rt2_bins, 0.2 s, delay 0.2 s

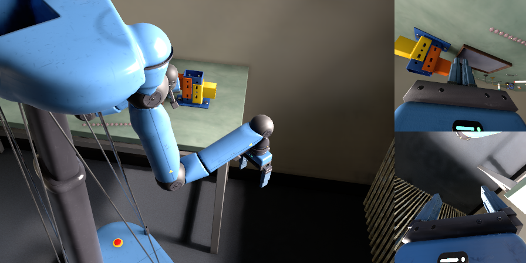R 431 -311 102, 0 0 -100, 0 100 0, 94. L 408 176 152, 29 47 -84, -88 47 -4, 7. Base. Camera -362 -952 1237, 46 56 -69, 79 -62 3

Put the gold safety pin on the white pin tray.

0 128 128 128 128 128 128 0 139 162 122 122 129 146 255 128 128 128
